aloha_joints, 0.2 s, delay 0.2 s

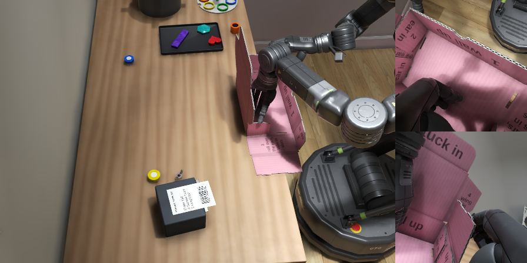R joints 16 27 -45 135 -31 -79 65, 442 -122 886, 59 6 -80, 79 -20 57, 80, tips 15 -2 124, 21 93 125, 4 93 125, -12 94 122, -28 94 107. L joints 83 16 -85 78 77 -83 -49, 521 61 845, 27 50 -82, 23 79 56, 92, tips 15 9 124, 20 -96 127, 4 -100 125, -13 -97 122, -28 -97 106. Torso joints 258. Base. Camera 783 905 1836, -5 -62 -78, -100 7 0
[1.442, 0.285, -1.487, 1.356, 1.350, -1.455, -0.859, 0.96, 0.015, 0.009, 0.124, 0.020, -0.096, 0.127, 0.004, -0.100, 0.125, -0.013, -0.097, 0.122, -0.028, -0.097, 0.106, 0.271, 0.479, -0.781, 2.355, -0.538, -1.376, 1.127, 0.83, 0.015, -0.002, 0.124, 0.021, 0.093, 0.125, 0.004, 0.093, 0.125, -0.012, 0.094, 0.122, -0.028, 0.094, 0.107, 0.258, 0.000, 0.000, 0.000]

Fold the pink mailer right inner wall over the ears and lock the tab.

[1.428, 0.300, -1.489, 1.362, 1.341, -1.439, -0.854, 0.97, 0.015, 0.007, 0.124, 0.021, -0.102, 0.125, 0.004, -0.100, 0.125, -0.013, -0.097, 0.122, -0.028, -0.098, 0.106, 0.335, 0.616, -0.758, 2.367, -0.262, -1.209, 1.042, 0.26, 0.017, 0.038, 0.121, 0.021, 0.071, 0.125, 0.004, 0.081, 0.124, -0.012, 0.089, 0.122, -0.028, 0.091, 0.109, 0.257, 0.000, 0.000, 0.000]
